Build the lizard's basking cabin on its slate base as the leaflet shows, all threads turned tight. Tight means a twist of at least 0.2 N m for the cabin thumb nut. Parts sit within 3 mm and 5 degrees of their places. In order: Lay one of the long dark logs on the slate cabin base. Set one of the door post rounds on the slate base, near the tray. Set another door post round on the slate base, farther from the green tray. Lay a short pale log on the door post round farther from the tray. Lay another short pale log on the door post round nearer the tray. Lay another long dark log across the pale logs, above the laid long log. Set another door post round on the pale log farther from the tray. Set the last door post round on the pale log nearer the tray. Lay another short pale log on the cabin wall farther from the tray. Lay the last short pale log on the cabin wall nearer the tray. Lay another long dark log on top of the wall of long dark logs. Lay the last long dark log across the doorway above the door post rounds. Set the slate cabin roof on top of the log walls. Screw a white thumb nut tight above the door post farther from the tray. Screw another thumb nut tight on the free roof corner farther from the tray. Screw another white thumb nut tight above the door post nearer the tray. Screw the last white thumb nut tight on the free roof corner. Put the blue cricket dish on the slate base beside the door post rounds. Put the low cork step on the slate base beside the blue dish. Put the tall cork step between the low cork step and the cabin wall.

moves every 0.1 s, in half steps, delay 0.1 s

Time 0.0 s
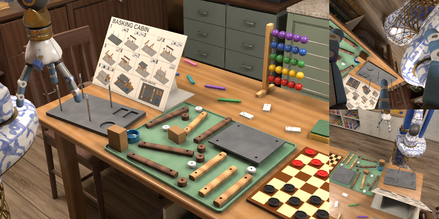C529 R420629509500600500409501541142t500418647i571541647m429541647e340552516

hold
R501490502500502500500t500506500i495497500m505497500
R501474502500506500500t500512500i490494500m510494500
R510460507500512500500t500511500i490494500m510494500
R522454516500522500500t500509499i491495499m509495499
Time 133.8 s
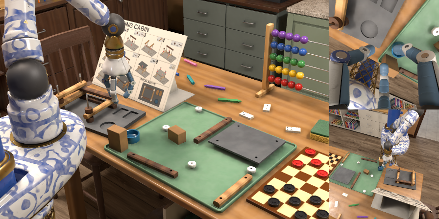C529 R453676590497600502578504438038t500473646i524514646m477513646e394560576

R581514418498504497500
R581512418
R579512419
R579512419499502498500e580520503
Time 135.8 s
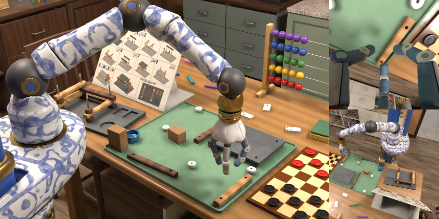C529 R536690506499600500573501432038t500473646i524514646m477513646e474592549

R520500483
hold
R500500500499502498500
hold
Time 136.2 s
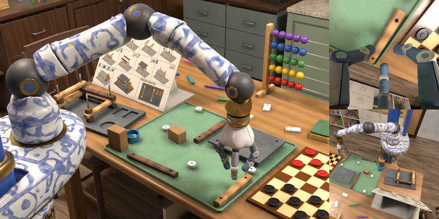C529 R539690502500600500573500432038t500473646i524514646m477513646e478597545

hold
hold
R501520502
R501542502
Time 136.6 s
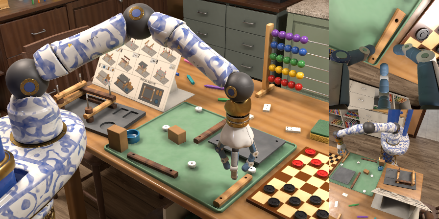C529 R539691503500600500573500431038t500473646i524514646m477513646e477597545

R502554499
R500552500
R500540500
R500526503
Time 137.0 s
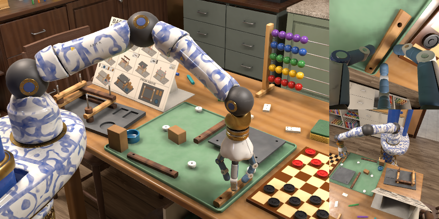C529 R540702503500600500573500431038t500473646i524514646m477513646e480602544

R496514505
R492506509
R490500510
R490500510
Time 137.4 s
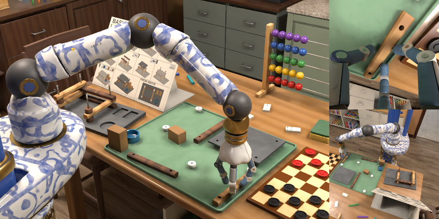C529 R539704504500600500573500431038t500473646i524514646m477514647e480603545

R489500508
R489498508
R492498506
hold
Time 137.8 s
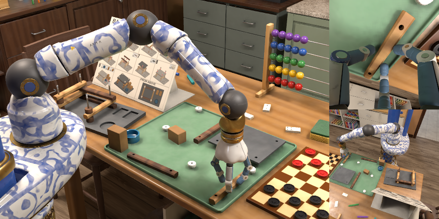C529 R536704506500600500573500431038t500473646i524514646m477514647e479601547

R503500498
R506500495
hold
hold
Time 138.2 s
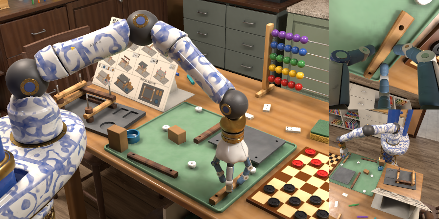C529 R537704505500600500573500431038t500473646i524514646m477514647e479602546

hold
Rt500496500i503502500m496502500
hold
hold
hold
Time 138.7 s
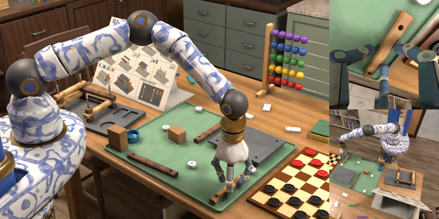C529 R537704505500600500573500431043t500470646i526515646m474515647e479602546

R503502500
R507506500
R507510500
R504514499
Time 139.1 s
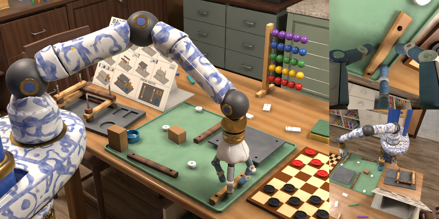C529 R538705505500600500573500431046t500469646i527515646m473516647e479603546

R502512499
hold
hold
Rt500502500i498499500m502499500
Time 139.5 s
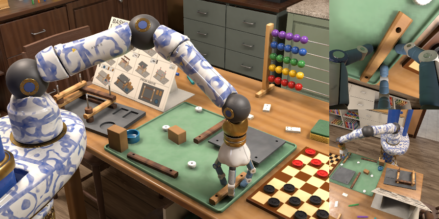C529 R538707505500600500573500431046t500469646i527515646m473516647e480604545

Rt500505500i496498500m504498500
hold
Rt500505500i496498500m504497500
Rt500505500i496497500m504497500
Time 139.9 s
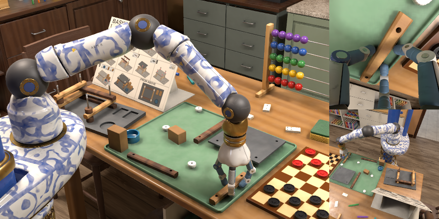C529 R538707505500600500573500431038t500474646i523514646m476514647e480604545

Rt500505500i496497500m504497500
Rt500500501i496497500m504498500
Rt500499500i501500500m505497500
Ri501500500m505497500
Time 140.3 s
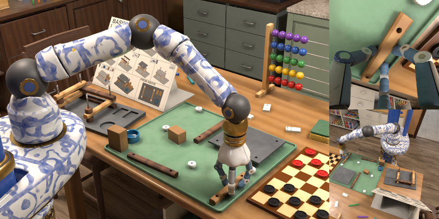C529 R538707505500600500573500431031t500476647i520512647m480512647e480604545

Rm505497499
Rt500504499i497498499m502498499
Rt500508497i493496497m505496497
Rt500509497i491495496m506495496
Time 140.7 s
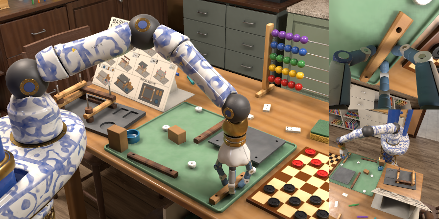C529 R538707505500600500573500431029t500476647i520511647m483511647e480604545

Ri494495497
Ri498496499m504494498
Ri500496500m502494499
hold
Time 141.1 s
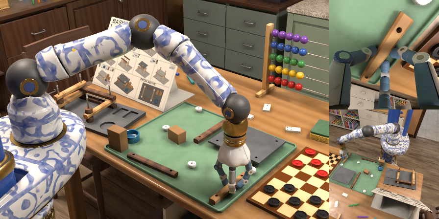C529 R538707505500600500573500431023t500476647i515511645m486510646e480604545

R500496500
R500484500
R500468503i500495499m501493498
R490452513e484470519
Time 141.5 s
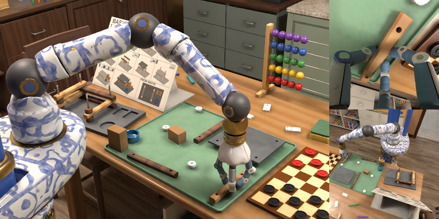C529 R538705505500600500573500432023t500476647i515510645m486510646e480603545

R475446526e475458533
R454450549500498500500e461444549
R438460568e451440559
R428472581501498502500e442442563
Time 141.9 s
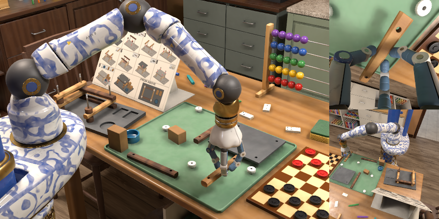C529 R532695512501600500573499432023t500476647i515510645m486509646e474594552

R423478584501496504500i501495500m500494499e438448561
R423482584e434452556
R423482584500498503500e432456553
R425484583501496502500i496497497m504496497e430458547
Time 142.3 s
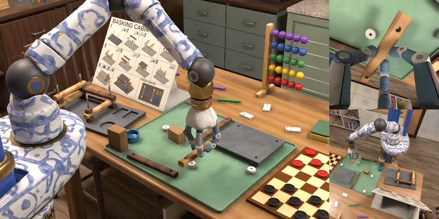C529 R516690530500600500575500434024t500476647i516510646m486509646e461582564

R423484584
R423482584501496504500
R423482584
R423484584500496503500
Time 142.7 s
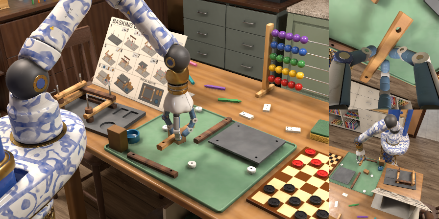C529 R500686547500600501577501436022t500476647i514510644m487510645e445573573

R423484584501496502500e416472525
R423482584502496503500e415476520
R425482583
R425482583500496503500
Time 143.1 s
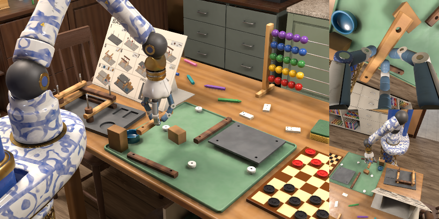C529 R484683565499600501578502438022t500476647i514510644m487510645e427567578

R425484583501496502500
R423484584501496502500
R424482582502496503500
R424482582e426494500
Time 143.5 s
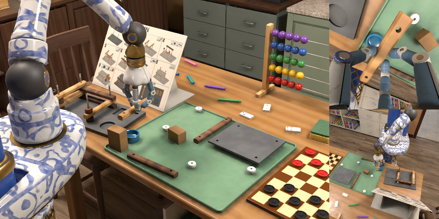C529 R467679582499600501580502440022t500476647i514510644m487510645e410562579

R425482583501496502500
R423484584
R425484583501496502500
R425482583
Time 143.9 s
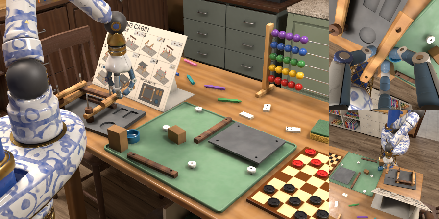C529 R451676600498600502581502442022t500476647i514510644m487510645e394562578

R426482582502498503500
R432484576501498502500
R442490563501498502500e461516504
R461504541501498502500
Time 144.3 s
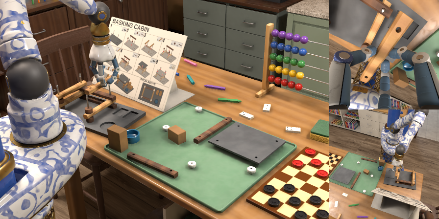C529 R436672616498600502582503443022t500476647i514510644m487510645e383563577

R481516521
R496514508
hold
hold
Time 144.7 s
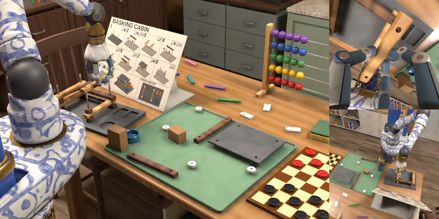C529 R432674620497600502582504443022t500476647i514510644m487510645e380566579

hold
hold
R500506500501502504500
R502512499503502508500
R503512500
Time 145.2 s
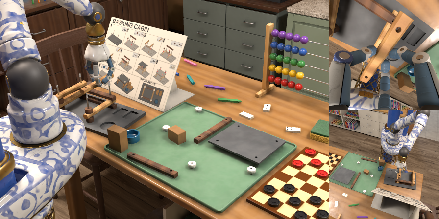C529 R432675620495600503582506443022t500476647i514510644m487510645e382566580

R502508499
R500508500
R500508500
R500508500
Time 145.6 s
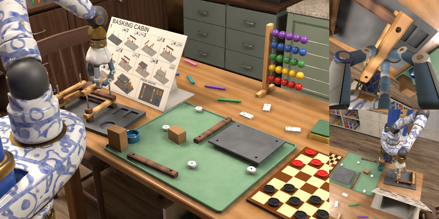C529 R432677620493600504582508443022t500476647i514510644m487510645e383566581

R499508498
hold
hold
hold
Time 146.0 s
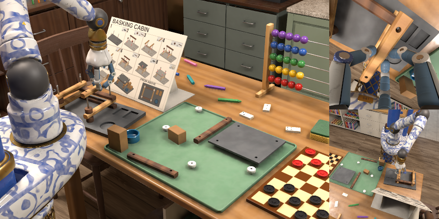C529 R432679620493600504582507443022t500476647i514510644m487510645e383567582

R500504500
R500510500
R502512499
R502510499
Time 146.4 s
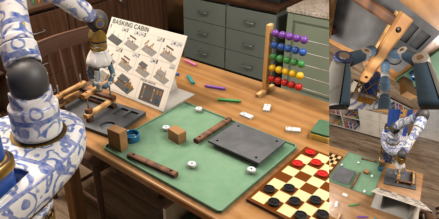C529 R432680620493600504582507443022t500476647i514510644m487510645e383567582

R500508500
R500508500
hold
hold
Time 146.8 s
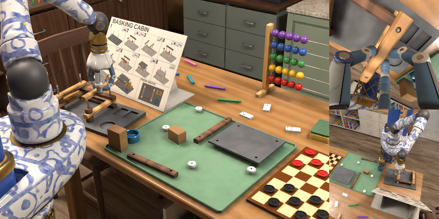C529 R433682620493600504582508443022t500476647i514510644m487510645e383568583

R500498500501500502500
hold
R500500500
hold
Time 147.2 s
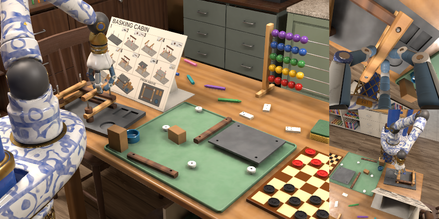C529 R432682620493600504582508443022t500476647i514510644m487510645e384568583

hold
R500514500
R500530500
R502536499
R499534498
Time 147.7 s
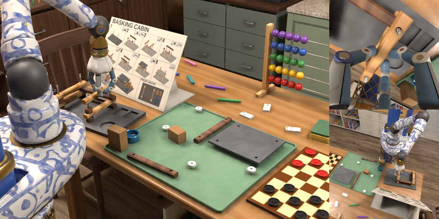C529 R432686620493600504582508443022t500476647i514510644m487510645e385570585

R499526498
R500516500500500500500t500506498i498498500m502497499
R500508500t500502500i499499500m501499500
Rt500499500i501500500m499500500
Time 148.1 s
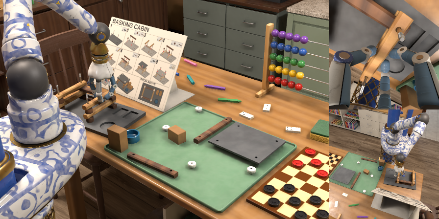C529 R432691620493600504582508443022t500476647i514510645m487510645e386573588

Rt500499500i502500500m499500500
Rt500498500i503501500m498501500
Rt500498500i503501500m497501500
Rt500495499i506503500m492504500
Ri508503501m490504501
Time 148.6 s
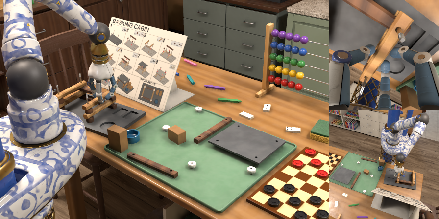C529 R432691620493600504582508443028t500473647i516511644m485511645e386573588

Rt500498499i507503501m491503501
Ri505502502m494501501
Ri503501501
Ri502500501
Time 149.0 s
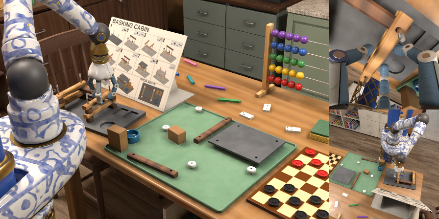C529 R432691620493600504582508443042t500470646i524515646m475515646e386573588

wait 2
R500484500
R504466499t500499500i502501500m498501500
R520456493e498482484
R539454486499502498500
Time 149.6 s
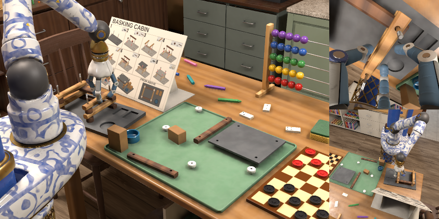C529 R433688620493600504582508443044t500470646i526515647m474515646e386571587

R565470477
R589488469499504498500
R601504465499504498500
R605510464499504498500
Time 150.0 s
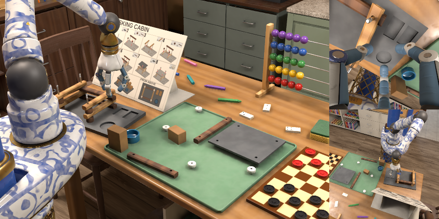C529 R445682616493600504581507441046t500469646i527516647m473516646e391569586

R603512464498504497500e566526526
R603512464498504497500e565530524
R601512465499504496500e567530517
R601514465499504496500
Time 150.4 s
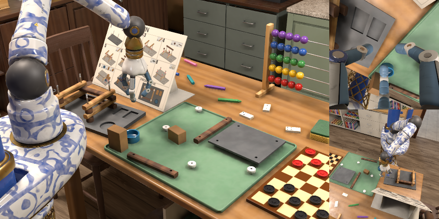C529 R467684608495600502579506439046t500469646i527516647m473516646e406574591

R603514464499506496500
R601512465
R600512463499504496500
R600512463499506496500e573542498
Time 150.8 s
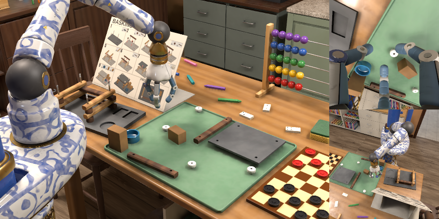C529 R489687601496600502577504436046t500469646i527516647m473516646e423581593

R600512463499506496500
R601514465499504496500
R601514465499504496500
R599512466
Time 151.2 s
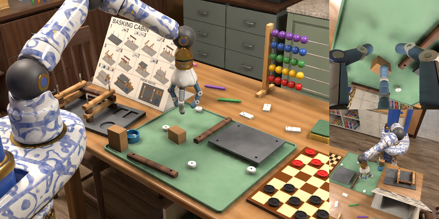C529 R510690593498600501575502434046t500469646i527516647m473516646e439590591

R591510468500504497500
R577510473
R560508480500502497500
R543504488e528530487
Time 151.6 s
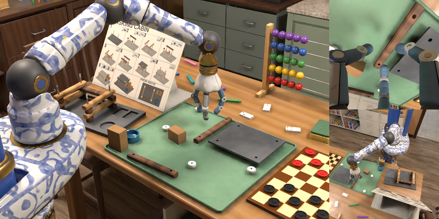C529 R529692587499600500573501432046t500469646i527516647m473516646e454599585

R521502495e512516496
hold
hold
R500498500
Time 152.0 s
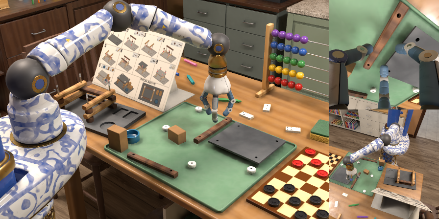C529 R535693585499600500573500432046t500469646i527516647m473516646e458603583

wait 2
R500500500
hold
R500504500
R500522500
R500540500
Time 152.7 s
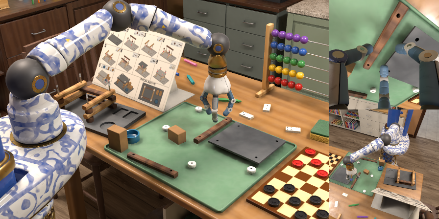C529 R535693585500600500573500432046t500469646i527516647m473516646e458603583

R500552500
R500552500
R500542500
R500528500
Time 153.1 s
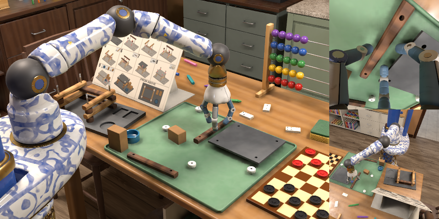C529 R535703585500600500573500431046t500469646i527516647m473516646e460608583

R500512500
hold
hold
Rt500502500i498499500m502499500
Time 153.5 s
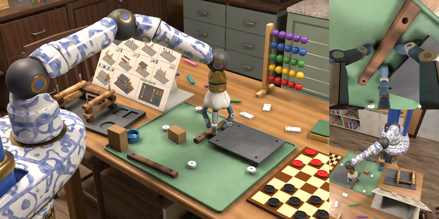C529 R535707585500600500573500432046t500469646i527516647m473516646e461611583

Rt500504500i496498500m503498500
Rt500504500
Rt500504500i496498500m503498500
Rt500504500i496498500m503498500
Rt500504500i496497500m503498500
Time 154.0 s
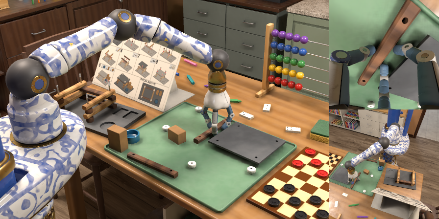C529 R535707585500600500573500432037t500474646i523513647m476514646e461611583

Rt500504500i496497500m503498500
Rt500499500i496497500m503498500
Rt500499500i501500500m504498500
Ri501500500
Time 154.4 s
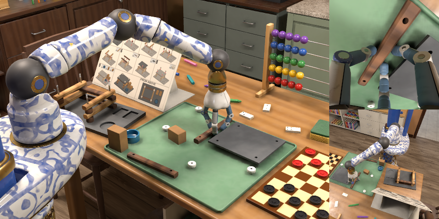C529 R535707585500600500573500432031t500475647i519511647m479512646e461610583

Rm504498500
Rm504497500
Rm504497500
Rm504497500
Rt500502499i497499499m502498499
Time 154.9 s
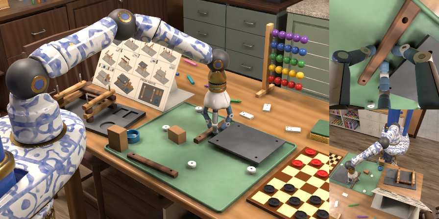C529 R535707585500600500573500432030t500475647i520512647m483510647e461610583

Rt500506498i493496497m505496497
Rt500507497i491495496m507495495
Ri494496497m506495496
Rt500507498i497497499
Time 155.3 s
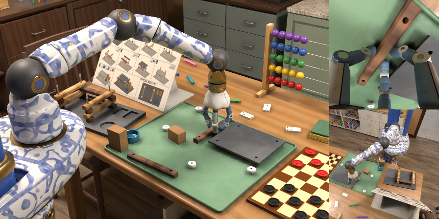C529 R535707585500600500573500432024t500475646i515510645m486510646e461611583

Ri500497500m501495499
Ri500496500
R500498500
R500484500m501494499
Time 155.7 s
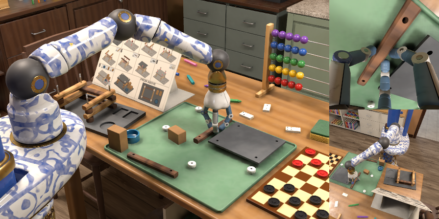C529 R535707585500600500573500432022t500476647i514510645m488509645e461611583

R500468500
R496448501500496500500
R491432504500492500500
R474420515500482500500i501496499m500494499e462446513
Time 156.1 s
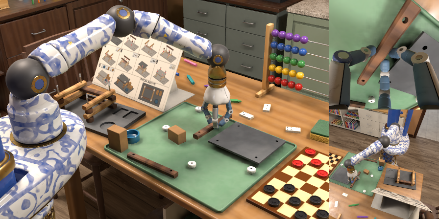C529 R535701585500600500574500432022t500475647i514510645m488509645e460606583

R455418526498474501500
R433430537498468501500
R419448545500464503500
R411466548500462503500i502496500m500494499
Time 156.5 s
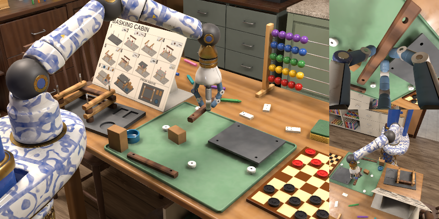C529 R526685590500600500584500446022t500475647i514509645m488509646e449594586

R408476551500462503500
R411484548500462503500e430464517
R416486547500462503500
R417486546500462503500
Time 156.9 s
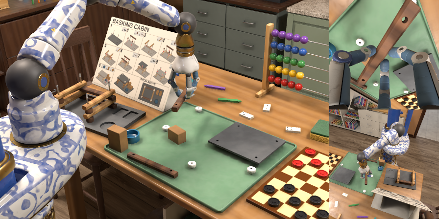C529 R507679600500600501595500470022t500475647i515509645m488508646e434583589

R419486545500462503500
R421486544500462503500
R421486544498464501500
R422486543498464501500
